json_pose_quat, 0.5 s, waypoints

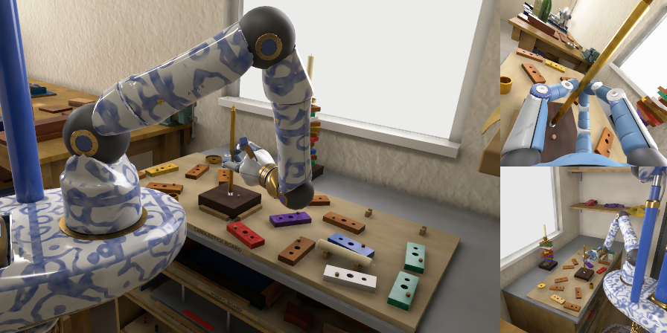R 407 125 164, -5 100 1, 100 5 6, 5, tips 0 -17 146, 4 5 145, -7 5 143. Base. Camera -49 -721 499, 48 80 -36, 87 -49 5
{"arm": {"position": [0.407, 0.125, 0.164], "rotation": [0.499, -0.470, -0.525, -0.504], "gripper": 0.005, "thumb": [0.000, -0.017, 0.146], "index": [0.004, 0.005, 0.145], "middle": [-0.007, 0.005, 0.143]}, "base": [0.000, 0.000, 0.000]}

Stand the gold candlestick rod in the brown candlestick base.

{"arm": {"position": [0.406, 0.126, 0.165], "rotation": [0.498, -0.471, -0.526, -0.504], "gripper": 0.030, "thumb": [0.000, -0.025, 0.147], "index": [0.022, 0.013, 0.146], "middle": [-0.020, 0.012, 0.145]}, "base": [0.000, 0.000, 0.001]}
